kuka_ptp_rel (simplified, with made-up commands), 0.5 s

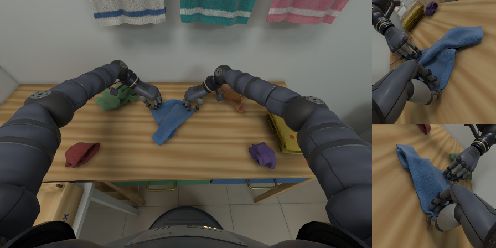R joints 70 18 -85 53 115 -58 -70, 613 -28 796, 0 7 -100, -1 100 7, 11, tips 15 31 124, 21 57 125, 4 58 125, -12 56 122, -28 59 109. L joints 74 23 -91 38 129 -75 -98, 622 161 796, -1 -7 -100, 21 98 -7, 6, tips 16 -34 125, 21 -55 125, 4 -57 125, -12 -57 122, -28 -59 109. Torso joints 655. Base. Head 0 54. Camera 122 0 1357, 58 0 -81, 0 -100 0

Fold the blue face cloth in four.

R: PTP_REL {A1 -0.01, A2 -0.56, A3 0.03, A4 -0.43, A5 -0.14, A6 0.04, A7 0.15}
R: GRIP(0.3)
R: SET_thumb({thumb_x 0.1, thumb_y 5.7, thumb_z 0.0})
R: SET_index({index_x -0.1, index_y -6.7, index_z -0.2})
R: SET_middle({middle_x 0.0, middle_y -5.9, middle_z 0.7})
R: SET_ring({ring_x -0.1, ring_y -6.8, ring_z -0.8})
R: SET_little({little_x 0.0, little_y -7.4, little_z 0.1})
L: PTP_REL {A1 -0.23, A2 -0.56, A3 0.12, A4 -0.59, A5 -0.09, A6 0.07, A7 -0.10}
L: GRIP(0.0)
L: SET_thumb({thumb_x -0.9, thumb_y -8.7, thumb_z -0.4})
L: SET_index({index_x 0.0, index_y 6.4, index_z -0.8})
L: SET_middle({middle_x -0.1, middle_y 7.4, middle_z 0.1})
L: SET_ring({ring_x -0.1, ring_y 7.6, ring_z 0.2})
L: SET_little({little_x 0.7, little_y 8.1, little_z 0.1})
